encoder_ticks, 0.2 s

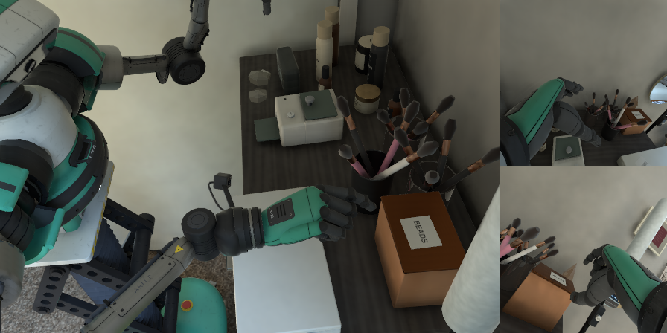R joints 99 76 -98 124 0 -45 91, 571 -248 203, 80 3 -60, 60 4 80, 44, tips 15 7 124, 15 87 126, 6 44 74, -10 41 63, -21 39 58. L joints 62 27 -2 104 55 -91 53, 537 185 352, 28 -75 -60, -96 -19 -22, 96, tips 15 12 123, 21 -106 124, 4 -106 125, -13 -107 122, -28 -104 102. Torso joints 384. Camera 464 -636 756, -5 68 -73, 99 -3 -10
3172,2916,937,3464,2051,1534,3083,44,15,7,124,15,87,126,6,44,74,-10,41,63,-21,39,58,2751,2351,2029,3226,2677,1012,2646,96,15,12,123,21,-106,124,4,-106,125,-13,-107,122,-28,-104,102,384

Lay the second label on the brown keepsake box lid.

3176,2929,941,3480,2065,1532,3072,45,15,6,124,15,88,126,6,44,74,-10,41,64,-21,39,59,2751,2351,2028,3225,2676,1013,2645,96,15,12,123,21,-106,124,4,-106,125,-13,-107,122,-28,-104,102,384
